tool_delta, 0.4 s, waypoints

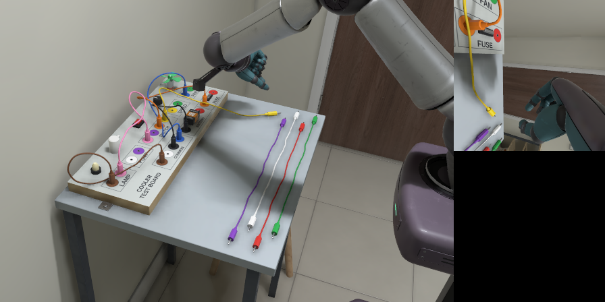R 134 607 1081, 72 68 15, -20 -1 98, 8, tips 15 30 124, 15 63 125, 7 43 74, -10 40 66, -22 39 60. Base. Camera 1534, 4 61 79, 100 -7 0

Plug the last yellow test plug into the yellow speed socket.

R536502575496482497501t500500500i500500500m500500500r500500500l500500500 B500500500
